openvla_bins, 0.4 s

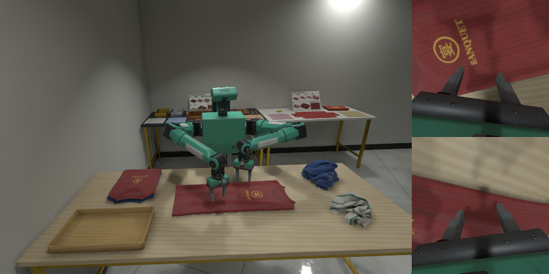R 65 318 1161, 3 94 34, -90 17 -39, 61. L 227 253 1321, 5 94 34, -91 -10 41, 61. Base. Camera 797, -3 -94 -35

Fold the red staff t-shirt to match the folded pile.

170 130 132 130 180 146 141 87 123 161 125 77 110 141 128 128 128
